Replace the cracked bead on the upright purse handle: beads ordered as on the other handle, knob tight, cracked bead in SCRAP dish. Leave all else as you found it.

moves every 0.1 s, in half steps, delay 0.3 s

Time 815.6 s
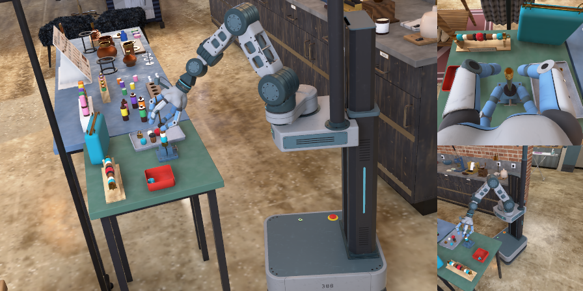C528 R415716709431570483532550580063t500458657i539500657m500540657r460500657e506623698

R561510551500496497500
R530522575500494497500e493516553
R491530588
R467534589500496500500
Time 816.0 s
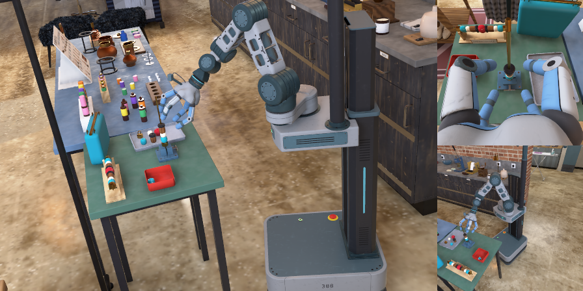C528 R430715716431570483531550581079t500451657i549500658m500550657r450500657e514620700

R447536586500496500500
R436536580500496500500
R433534572
R428534568500498500500
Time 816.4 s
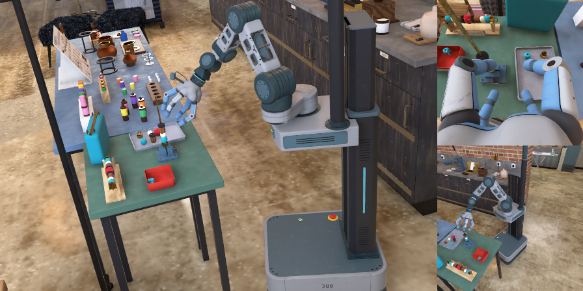C528 R426721732432571480528550582079t500451657i549500658m500550657r450500657e508625712

R428534565500496500500
R431534560
R446534539500498503500
R465530515e475538518
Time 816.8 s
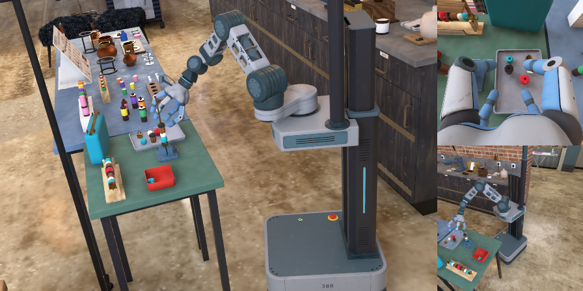C528 R411729747434571478526550583079t500451657i549500658m500550657r450500657e495635727

R482518503
R494504498502502501500
hold
hold
